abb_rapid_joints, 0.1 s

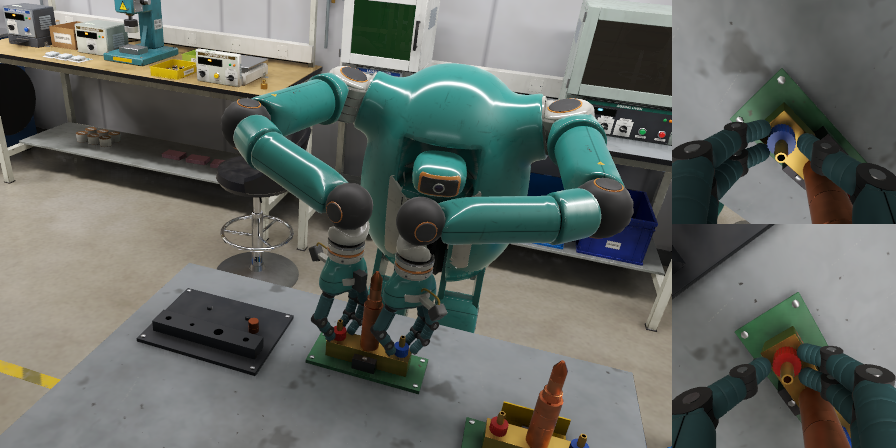R joints 95 43 -80 86 -88 82 92, 508 -84 61, 0 0 -100, -88 47 0, 22, tips 0 -20 145, 12 19 147, -12 20 146. L joints 92 33 -72 80 -94 88 19, 508 26 61, 0 -1 -100, 69 -72 0, 22, tips 0 20 145, 12 -19 146, -12 -20 147. Torso joints 470. Base. Camera 1267 120 681, -85 -25 -47, -31 95 6
T_ROB_R: MoveAbsJ [95.4,42.7,-80.2,86.3,-88.3,81.9,91.7], vmax, fine, tool0;
T_ROB_R: g_MoveTo 22.4;
T_ROB_R: Set_thumb [0.0,-19.8,145.3];
T_ROB_R: Set_index [11.5,19.3,146.7];
T_ROB_R: Set_middle [-11.5,20.1,146.3];
T_ROB_L: MoveAbsJ [92.1,32.5,-71.5,79.6,-94.3,88.5,19.4], vmax, fine, tool0;
T_ROB_L: g_MoveTo 22.4;
T_ROB_L: Set_thumb [0.0,20.0,145.1];
T_ROB_L: Set_index [11.5,-19.4,146.1];
T_ROB_L: Set_middle [-11.5,-19.6,146.6];
Set_torso [469.9];
Set_base [0.0,0.0,0.0];

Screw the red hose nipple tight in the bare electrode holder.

T_ROB_R: MoveAbsJ [95.2,42.3,-79.9,86.0,-88.6,82.6,65.3], vmax, fine, tool0;
T_ROB_R: g_MoveTo 25.0;
T_ROB_R: Set_thumb [0.0,-20.2,145.2];
T_ROB_R: Set_index [11.5,20.4,146.6];
T_ROB_R: Set_middle [-11.5,20.8,146.3];
T_ROB_L: MoveAbsJ [91.6,32.6,-70.9,79.9,-94.9,88.7,46.5], vmax, fine, tool0;
T_ROB_L: g_MoveTo 25.1;
T_ROB_L: Set_thumb [0.0,20.5,145.1];
T_ROB_L: Set_index [11.5,-20.0,146.1];
T_ROB_L: Set_middle [-11.5,-21.0,146.6];
Set_base [0.0,-0.1,0.0];
